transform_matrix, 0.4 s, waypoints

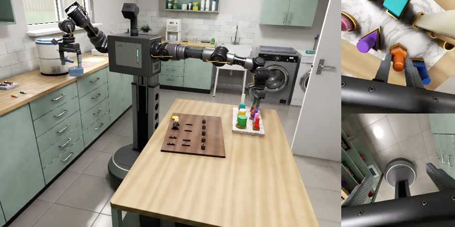R 585 -93 324, 0 0 -100, 0 -100 0, 110. L 108 906 82, 0 -1 -100, -87 -50 0, 28. Base. Camera 1685 992 665, -85 -35 -40, -40 92 3
right matrix: 1.000 0.000 0.000 0.585 0.000 -1.000 -0.001 -0.093 0.000 0.001 -1.000 0.324; gripper: 0.110
left matrix: 0.496 -0.868 -0.001 0.108 -0.868 -0.496 -0.006 0.906 0.005 0.003 -1.000 0.082; gripper: 0.028
base: 0.000 0.000 0.000

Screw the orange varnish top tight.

right matrix: 1.000 -0.001 -0.001 0.585 -0.001 -1.000 0.000 -0.094 -0.001 0.000 -1.000 0.324
left matrix: 0.995 -0.104 0.003 0.107 -0.104 -0.995 -0.002 0.906 0.004 0.002 -1.000 0.081
base: 0.000 0.000 0.001
